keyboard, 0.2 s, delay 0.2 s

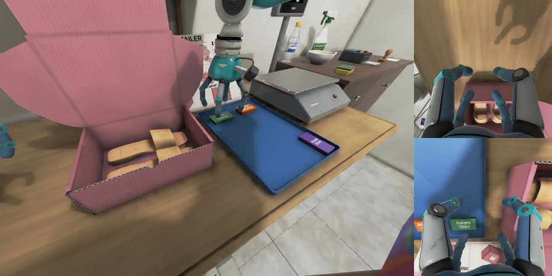R 44 192 363, -2 100 -2, -96 -1 27, 89, tips 0 -52 123, 51 0 123, 0 51 123, -51 0 123. L -359 174 129, 0 100 0, -95 1 32, 52, tips 0 33 123, 33 0 123, 0 -33 123, -33 0 123. Base. Head -29 41. Camera 320, 0 66 75, 100 0 0

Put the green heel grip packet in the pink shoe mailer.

R> d1 f25 w36 z3
